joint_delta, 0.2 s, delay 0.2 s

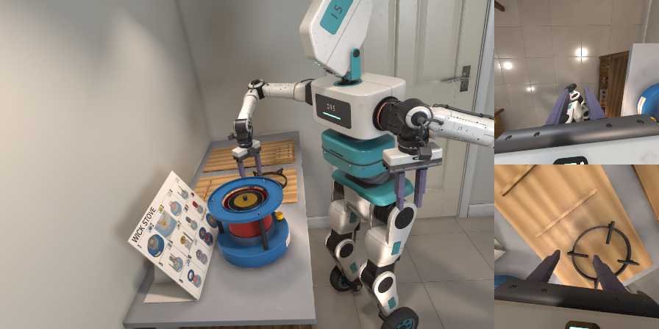R joints 96 64 -109 116 -94 77 -53, 397 -295 85, 0 0 -100, -96 -27 0, 82. L joints 102 108 -73 135 109 -113 -82, 220 420 257, 0 0 -100, 92 -39 0, 37. Torso joints 399. Base. Camera 836 951 829, -29 -84 -45, -90 40 -18

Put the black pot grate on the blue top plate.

R491496497497491493504500 L500500500500499500500500 B500500500
